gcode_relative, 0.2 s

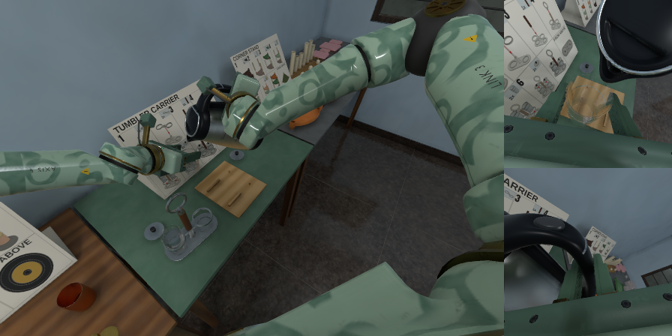R 602 -183 1183, 96 -18 -23, 12 -46 88, 17. L 580 -26 1042, 56 -60 -57, -73 -68 -1, 57. Base. Camera 112 -30 1464, 61 -25 -75, -38 -92 0

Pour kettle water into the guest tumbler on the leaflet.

T1 G91 G1 X-0.9 Y9.7 Z12.4 A-5.4 B-1.0 C0.1 S0.1
T2 G91 G1 X0.0 Y0.0 Z0.0 A0.0 B0.0 C0.0 S53.2
